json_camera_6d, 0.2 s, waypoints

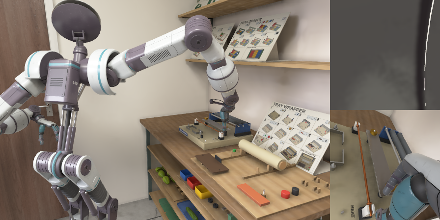R 367 106 1463, 3 97 24, 23 -24 94, 20, tips 21 29 153, 23 83 154, 9 55 93. L -761 203 1563, 19 96 -20, -98 21 7, 93, tips 21 -1 153, 30 -115 154, 6 -115 154. Base. Camera 1397, -2 -97 -24
{"right": {"position": [0.367, 0.106, 1.463], "rotation": [-0.972, -0.033, 0.232, 0.233, -0.242, 0.942], "gripper": 0.020, "thumb": [0.021, 0.029, 0.153], "index": [0.023, 0.083, 0.154], "middle": [0.009, 0.055, 0.093]}, "left": {"position": [-0.761, 0.203, 1.563], "rotation": [-0.110, -0.185, -0.976, -0.976, 0.205, 0.071], "gripper": 0.093, "thumb": [0.021, -0.001, 0.153], "index": [0.030, -0.115, 0.154], "middle": [0.006, -0.115, 0.154]}, "base": [0.000, 0.000, 0.000]}

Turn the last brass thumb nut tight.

{"right": {"position": [0.361, 0.102, 1.483], "rotation": [-0.974, -0.034, 0.225, 0.227, -0.238, 0.944], "gripper": 0.021, "thumb": [0.022, 0.029, 0.153], "index": [0.022, 0.085, 0.155], "middle": [0.009, 0.055, 0.093]}, "left": {"position": [-0.760, 0.203, 1.564], "rotation": [-0.110, -0.186, -0.976, -0.976, 0.205, 0.071], "gripper": 0.093, "thumb": [0.022, -0.002, 0.153], "index": [0.030, -0.115, 0.154], "middle": [0.006, -0.115, 0.154]}, "base": [0.000, 0.000, 0.000]}
